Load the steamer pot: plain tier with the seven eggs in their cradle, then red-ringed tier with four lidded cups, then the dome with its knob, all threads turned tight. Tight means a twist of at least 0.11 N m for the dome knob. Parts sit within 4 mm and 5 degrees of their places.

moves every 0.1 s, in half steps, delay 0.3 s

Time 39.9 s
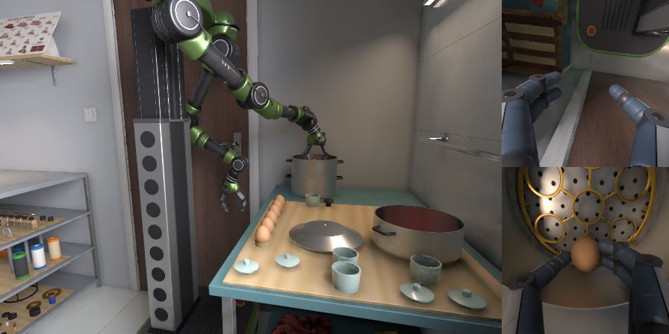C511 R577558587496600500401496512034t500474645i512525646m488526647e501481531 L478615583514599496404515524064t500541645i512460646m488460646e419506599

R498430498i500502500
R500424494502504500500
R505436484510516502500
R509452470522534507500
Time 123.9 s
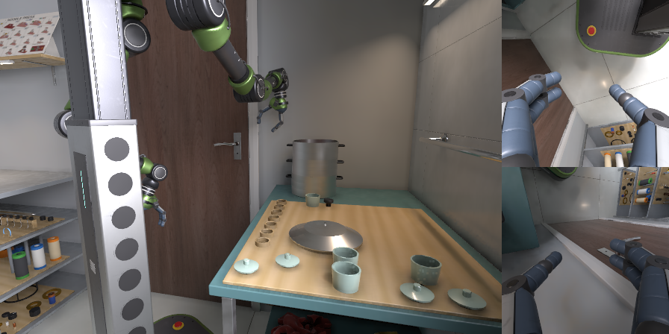C511 R519512600450586508415449515063t500459645i512540647m488540647e498475522 L393615531511599510429515431064t500541645i512460646m488460646e348506491

hold
hold
hold
hold
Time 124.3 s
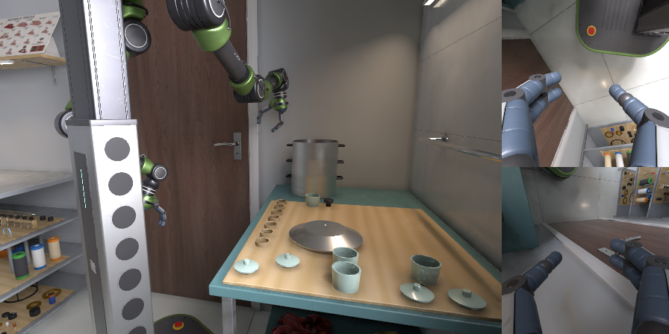C511 R519512601450586508415449515063t500459645i512540647m488540647e498476522 L393615532511599510429515431064t500541645i512460646m488460646e348506490

hold
hold
E487498
E460494
E425488
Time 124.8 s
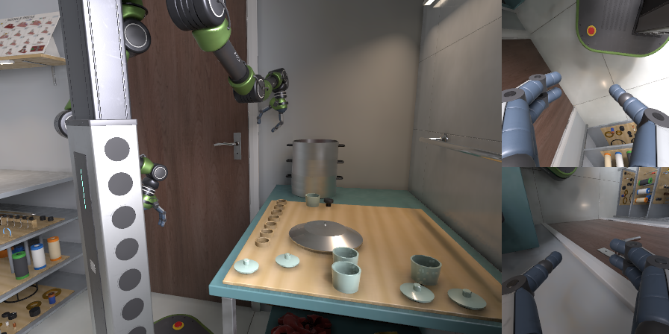C511 R519512601450586508415449515063t500459645i512540647m488540647e498475522 L393615531511599510429515431064t500541645i512460646m488460646e348506490

E393482
E371479
E364478
E374479
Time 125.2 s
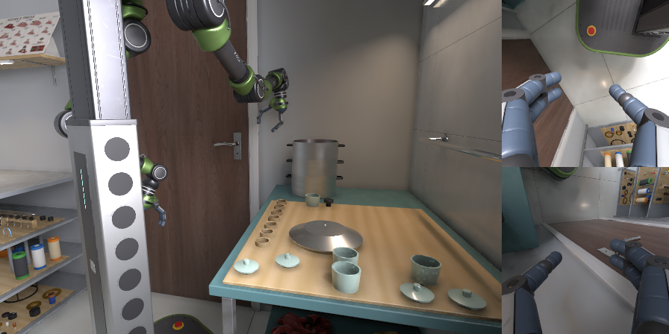C511 R519512601450586508415449515063t500459645i512540647m488540647e498476522 L393615531511599510429515431064t500541645i512460646m488460646e348506490

E399483
E435489
hold
hold
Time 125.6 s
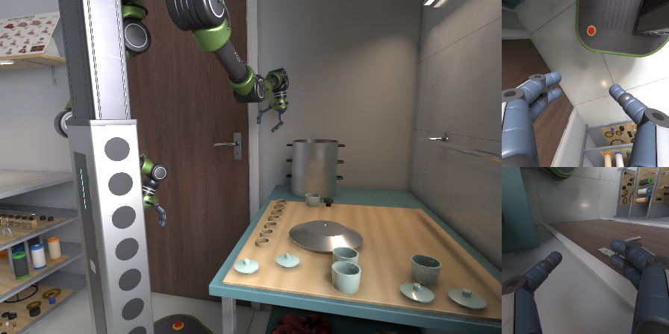C511 R519512601450586508415449515063t500459645i512540647m488540647e498476522 L393615531511599510429515431064t500541645i512460646m488460646e348506490

hold
hold
hold
hold
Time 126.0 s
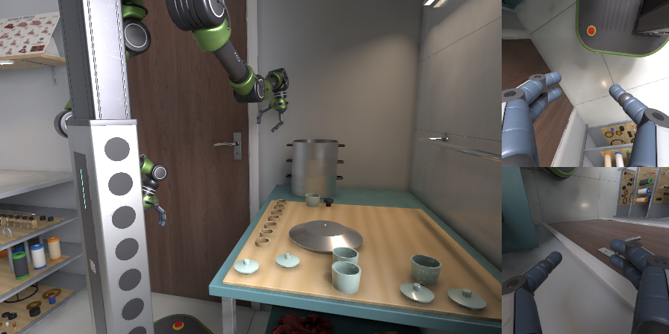C511 R519512601450586508415449515063t500459645i512540647m488540647e498476522 L393615531511599510429515431064t500541645i512460646m488460646e348506490

R508490489513502494500
R520480477524506488500
R549478450534514481500
R576480422534522479500
R601490397528530478500
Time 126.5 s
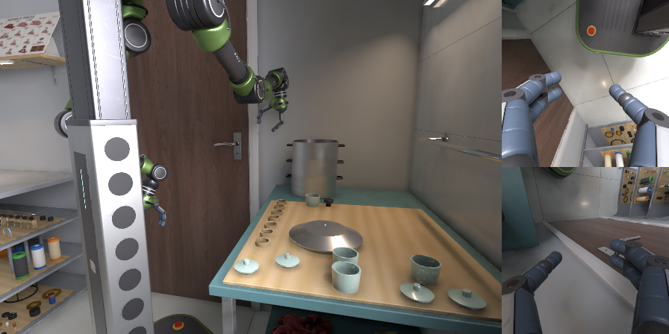C511 R520511600451586511415450513063t500459645i512540647m488540647e498476521 L393615531511599510429515431064t500541645i512460646m488460646e348506490

R611498383521534481500
R611508375515536484500
R606514368511538486500
R596518362508538487500
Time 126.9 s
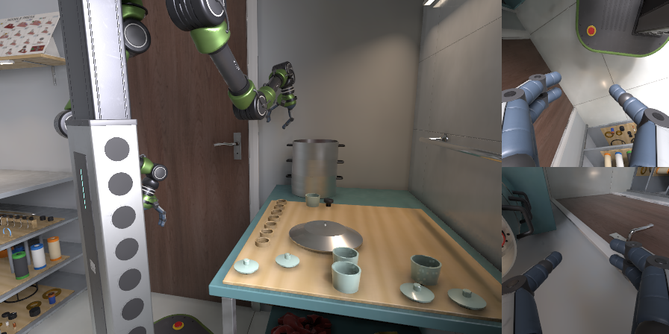C511 R533508588465587534411458516063t500459645i512540647m488540647e499492508 L393615531511599510429515431064t500541645i512460646m488460646e348506490

R591518359506540489500
R584520354504540490500
R576524351502540490500
R569526347499540492500
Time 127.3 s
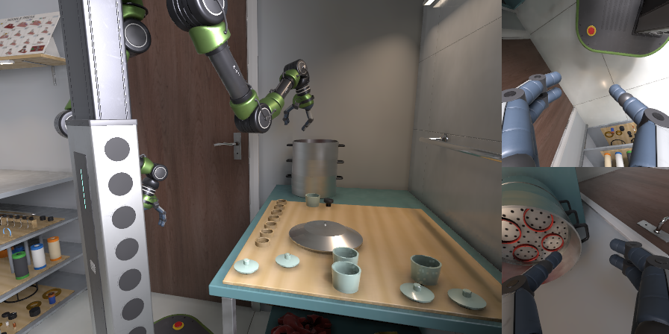C511 R552511566482587546413464534063t500459645i512540647m488540647e501502493 L393615531511599510429515431064t500541645i512460646m488460646e348506490

R561528346499540492500
R551528342497540493500
R541530341497540493500
R531532339495542495500
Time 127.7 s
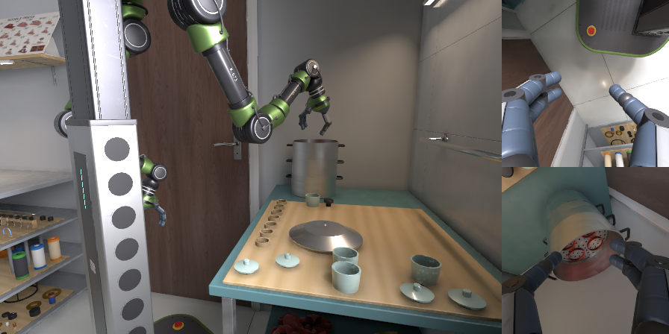C511 R566515540498587550422467553063t500459645i512540647m488540647e500510478 L393615531511599510429515431064t500541645i512460646m488460646e348506490

R524534338494542497500
R514534336492544499500
R504536336492544499500
R493538337492544501500
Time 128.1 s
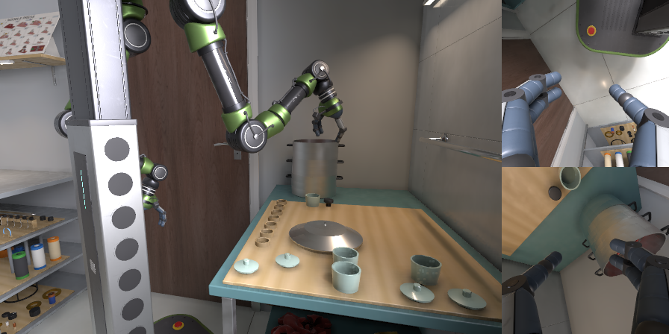C511 R574521510514587547438471573063t500459645i512540647m488540647e493517463 L393615531511599510429515431064t500541645i512460646m488460646e348506490

R483540339492544501500
R472542341491544503500
R462544343491544505500
R451546346491546507500
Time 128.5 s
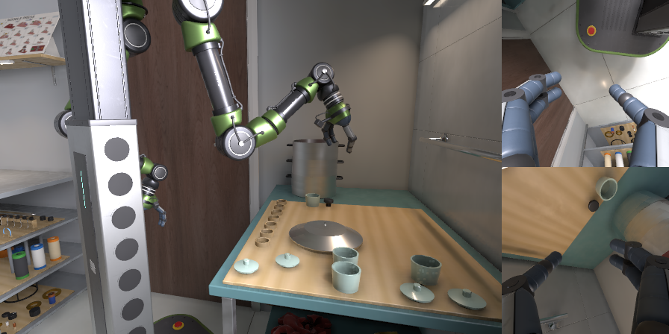C511 R575527485524589540456474586063t500459645i512540647m488540647e487520456 L393615531511599510429515431064t500541645i512460646m488460646e348506490

R442548350490546509500
R433552357488546510500
R424554363488546512500
R413556369489544514500
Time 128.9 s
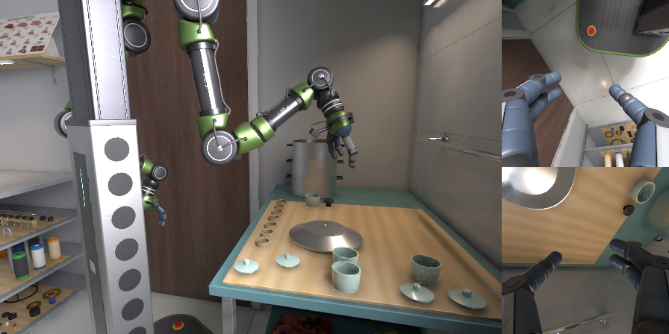C511 R569534457531591528481477595063t500459645i512540647m488540647e475522449 L393615531511599510429515431064t500541645i512460646m488460646e348506491

R403560376489544516500
R395564387491544519500
R390568396490544523500
R384574409492544525500
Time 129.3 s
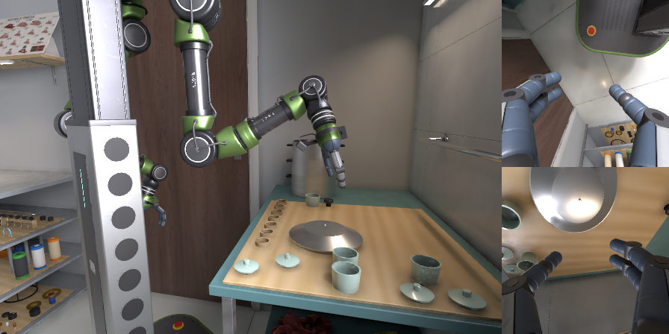C511 R555544434530594515508481598063t500459645i512540647m488540647e463522448 L393615531511599510429515431064t500541645i512460646m488460646e348506491

R380578421493542527500
R385582438495538530500
R399582452497530530500
R426574469498522526500
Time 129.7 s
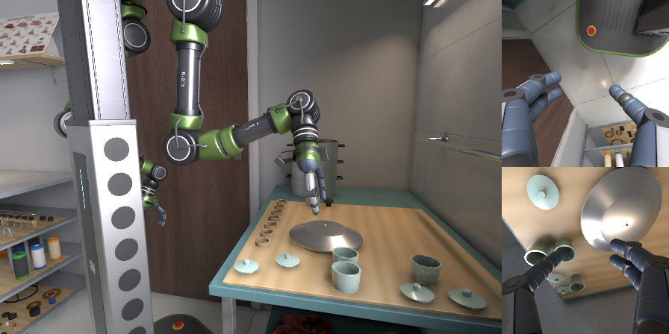C511 R536556416520598504535488593063t500459645i512540647m488540647e452522450 L393615531511599510429515431064t500541645i512460646m488460646e348506491

R454562482501512520500
R479538492500506512500
hold
hold
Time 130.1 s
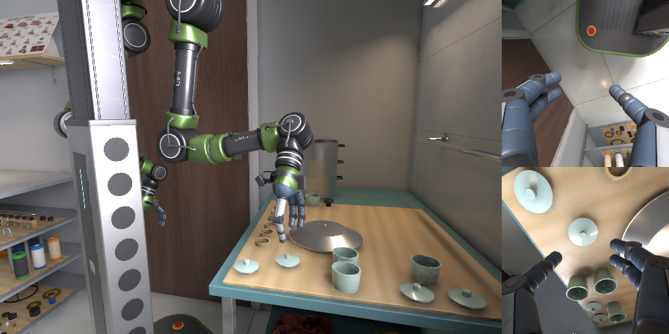C511 R520569407505600501552497585063t500459645i512540647m488540647e447521455 L393615531511599510429515431064t500541645i512460646m488460646e348506491

hold
hold
hold
R500500502
R500502502
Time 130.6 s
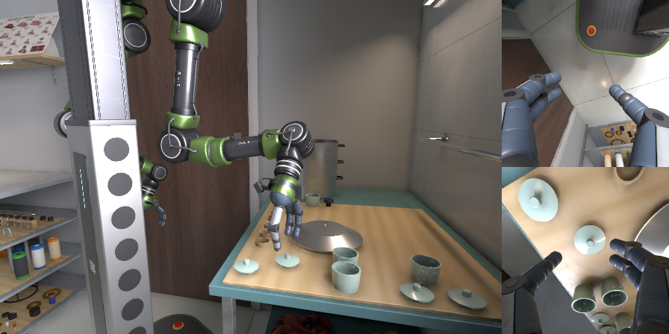C511 R518572407501600501553499585063t500459645i512540647m488540647e448521455 L393615531511599510429515431064t500541645i512460646m488460646e348506491

hold
R500500502
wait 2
R505518505
R509536510
R509554510
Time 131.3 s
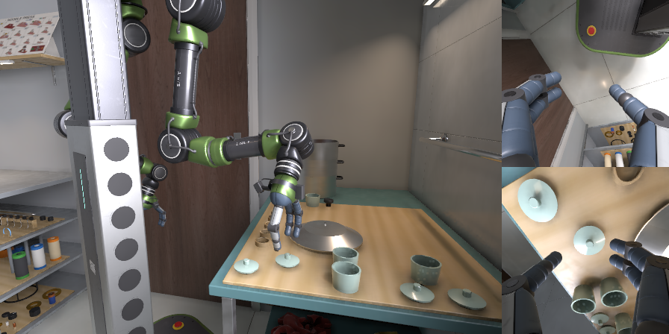C511 R518573407501600501553499585063t500459645i512540647m488540647e447521455 L393615531511599510429515431064t500541645i512460646m488460646e348506491

R505558505
R502556502
R500546502
R500530500
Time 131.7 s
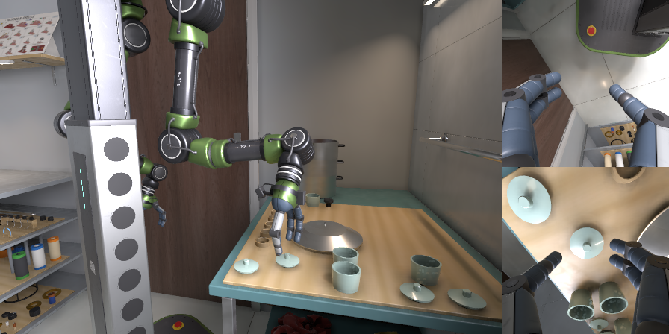C511 R519577408501600501553499585063t500459645i512540647m488540647e448521454 L393615531511599510429515431064t500541645i512460646m488460646e348506491

hold
hold
hold
Rt500504500i500496500m500496500
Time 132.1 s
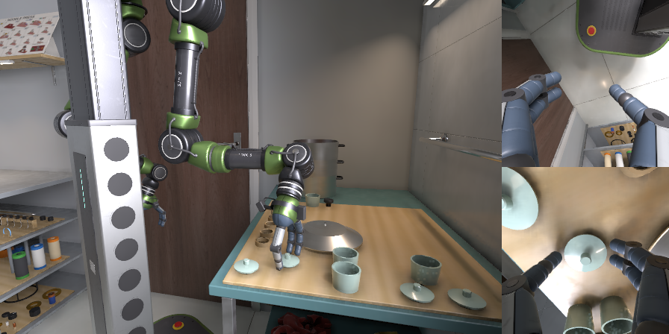C511 R519586409501600501553499585063t500459645i512540647m488540647e448521454 L393615531511599510429515431064t500541645i512460646m488460646e348506491

Rt500505500i500495500m500495500
Ri500495500m500495500
Rt500505500i500495500m500495500
Rt500505500i500495500m500495500
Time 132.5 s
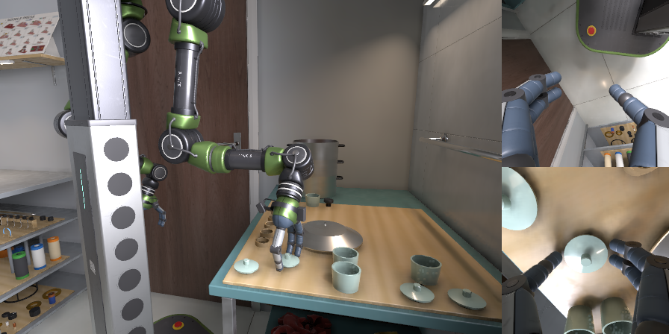C511 R519586408501600501553499584061t500460645i512539647m488539647e448521454 L393615531511599510429515431064t500541645i512460646m488460646e348506491

Ri500495500m500499500
Rt500501500i500499500
Rt500504500i500498500m500497500
Rt500507499i500495499m500494499
hold
R500498502t500508499
R501480508502498500500
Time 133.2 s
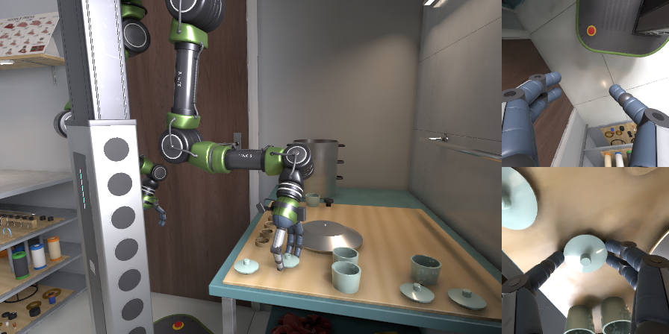C511 R519586408501600501553499585053t500463645i512534647m488534647e448521454 L393615531511599510429515431064t500541645i512460646m488460646e348506491

R505458519502494500500
R515440543500480500500
R526434573500466500500
R539438606500452500500
R547442628502442500500
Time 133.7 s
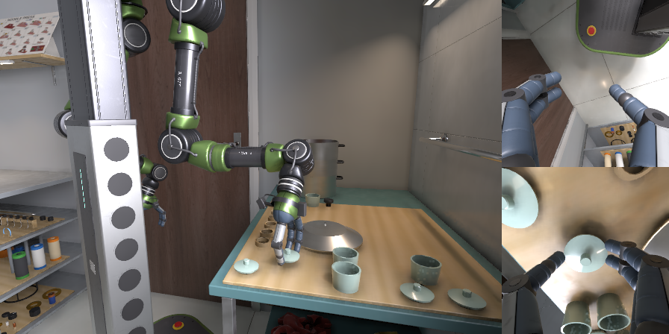C511 R520581411501600501550499587052t500464645i512534646m488534647e447521453 L393615531511599510429515431064t500541645i512460646m488460646e348506491

R551450641502436500500
R552456645502434500500
R554462647502436500500
R556468649502438500500
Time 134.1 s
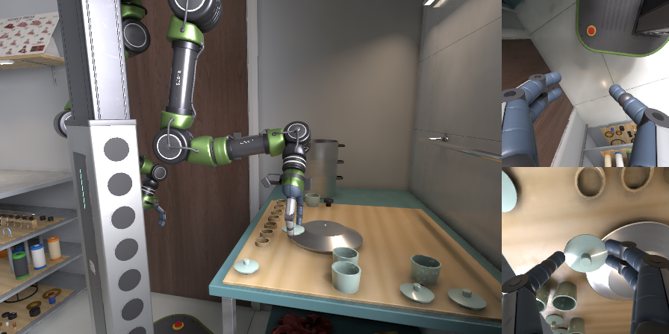C511 R528571431500600501521499598052t500464645i512534646m488534647e445520447 L393615531511599510429515431064t500541645i512460646m488460646e348506491

R555472651502442500500
R555474651502446500500
R555478651504450501500
R555480651504454501500
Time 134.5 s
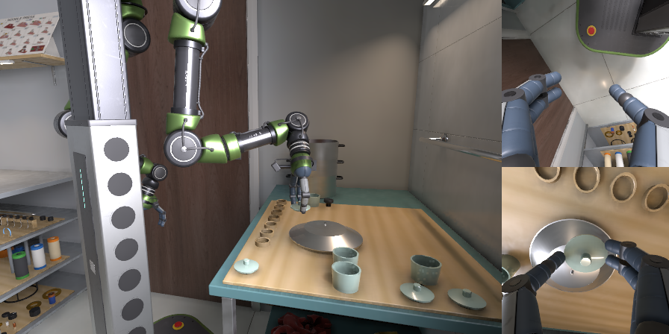C511 R536565453500600500488500599052t500464645i512534646m488534647e451521444 L393615531511599510429515431064t500541645i512460646m488460646e348506491

R555486653504460501500
R557488654502464500500
R555494653502468500500
R555500651502470498500
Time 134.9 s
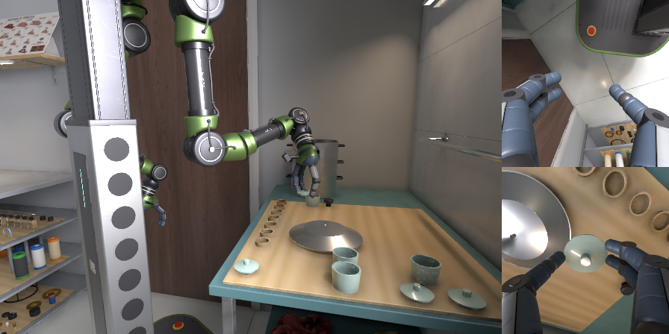C511 R545562478499600501460499592052t500464645i512534646m488534647e465523448 L393615531511599510429515431064t500541645i512460646m488460646e348506491

R551512641502474498500
R546522625502478498500
R533532593502486500500
R522536561502492500500
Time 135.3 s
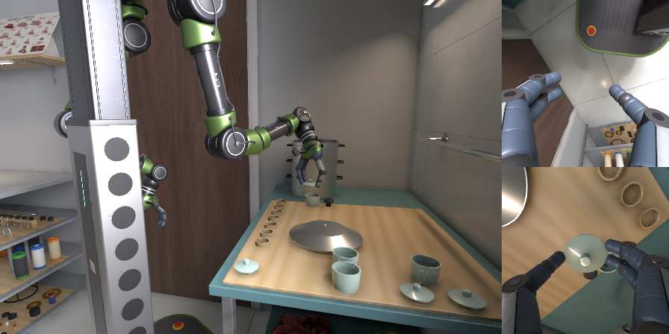C511 R555561504499600501443499582052t500464645i512534646m488534647e480520461 L393615531511599510429515431064t500541645i512460646m488460646e348506491

R511526528
R505512509502498498500
R500502500
hold
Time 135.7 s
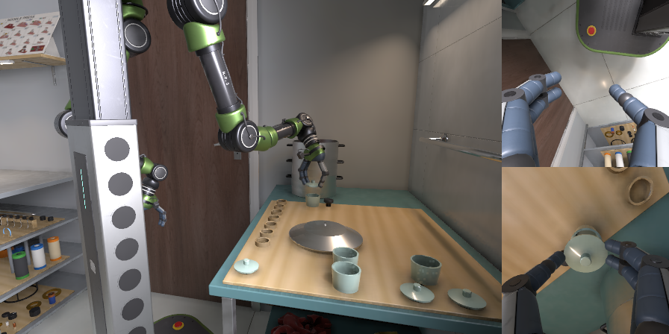C511 R560567520498600500437499577052t500464645i512534646m488534647e489516472 L393615531511599510429515431064t500541645i512460646m488460646e348506491

hold
hold
hold
R498498498
hold
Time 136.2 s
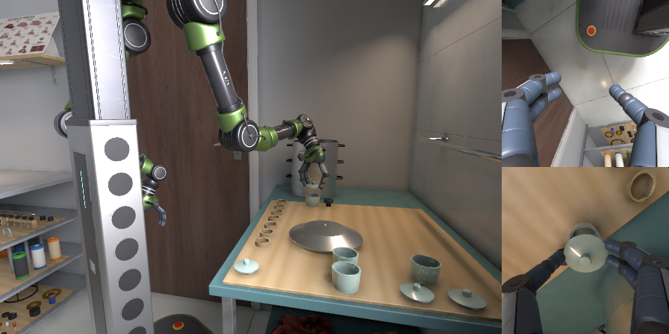C511 R561568521499600501436498577052t500464645i512534646m488534647e489516472 L393615531511599510429515431064t500541645i512460646m488460646e348506491

hold
R495510495
R493524493
R493536493
R497540495
R498538498
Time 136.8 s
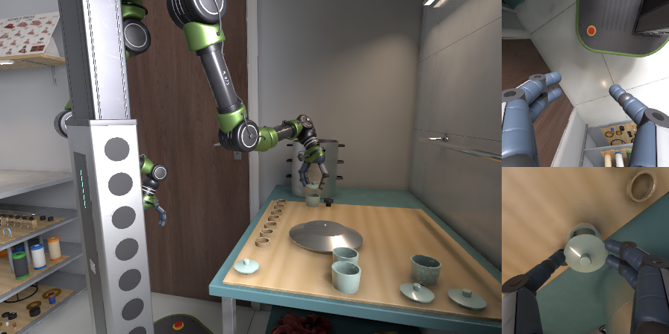C511 R560569520499600501436498577052t500464645i512534646m488534647e489516472 L393615531511599510429515431064t500541645i512460646m488460646e348506491

R498530498
R498518500
hold
hold
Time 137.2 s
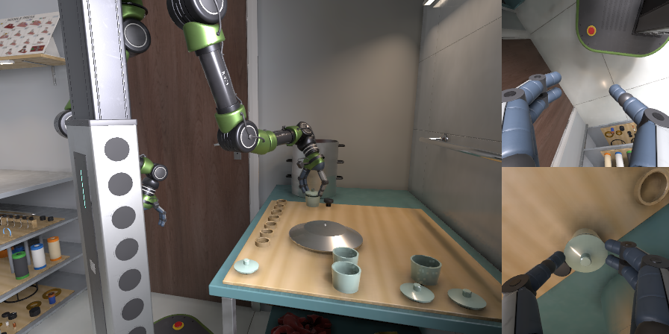C511 R560576520499600501436498577052t500464645i512534646m488534647e488516471 L393615531511599510429515431064t500541645i512460646m488460646e348506491

hold
Rt500505499i500496499m500496499
R500498498t500502500i500499500m500498500
Rt500499500i500501500m500501500
R500500498500500498500t500498500i500502500m500502500
R498506498508500491500t500497500i500503500m500503500
R496514497513500482500t500496500i500503500m500503500
R495520495518500477500t500498500i500503500m500503500
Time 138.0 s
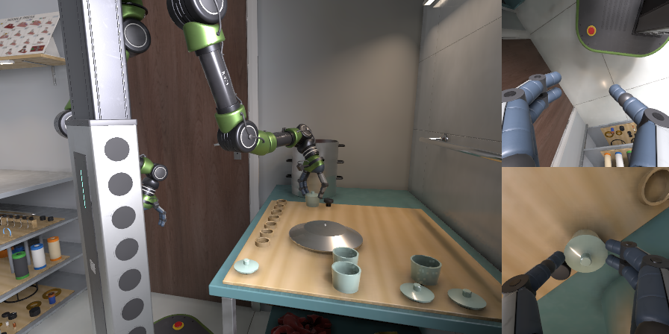C511 R560577520499600501436498577054t500463645i512535647m488535647e488516471 L393615531511599510429515431064t500541645i512460646m488460646e348506491

R495518495517500474500i500503500
R496512497
R498506500506500491500t500499500
hold
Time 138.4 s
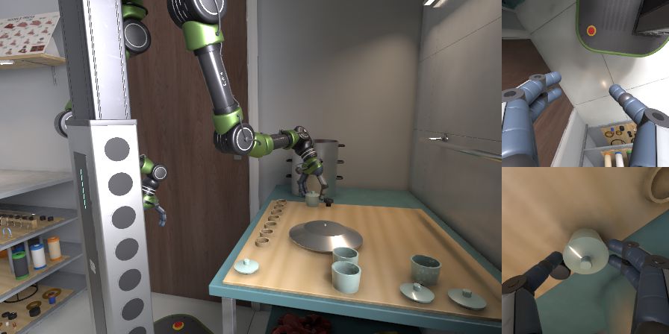C511 R560579520507599507436499577060t500460645i512537647m488538647e485518468 L393615531511599510429515431064t500541645i512460646m488460646e348506491

hold
hold
Rt500504500i500496500m500496500
Rt500505500i500495500m500495500
